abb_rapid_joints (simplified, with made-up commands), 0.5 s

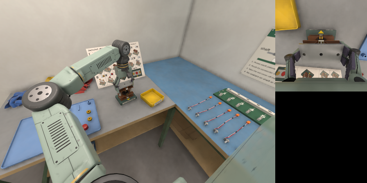R joints -18 102 81 87 78 100 108, 722 -245 903, 0 0 -100, -3 100 0, 97. Torso joints 581. Base. Camera 228 -44 1319, 65 -39 -65, -52 -86 0
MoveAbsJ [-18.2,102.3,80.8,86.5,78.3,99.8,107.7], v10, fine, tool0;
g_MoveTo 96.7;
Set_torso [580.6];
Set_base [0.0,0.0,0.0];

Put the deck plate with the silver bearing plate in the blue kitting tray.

MoveAbsJ [-17.5,106.0,77.9,82.8,75.3,103.7,109.3], v100, fine, tool0;
g_MoveTo 87.8;
Set_base [-0.1,0.0,0.0];
